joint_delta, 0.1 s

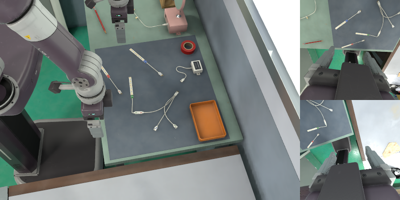R joints 11 7 17 127 0 29 -11, 329 -242 299, 0 0 -100, 0 -100 0, 94. L joints -12 19 23 111 0 27 12, 391 118 250, 0 0 -100, 0 -100 0, 94. Torso joints 832. Base. Camera 439 -646 1086, 4 49 -87, 100 -5 1

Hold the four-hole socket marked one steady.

R498508499492499503502500 L501508498492501504498500 B499500500
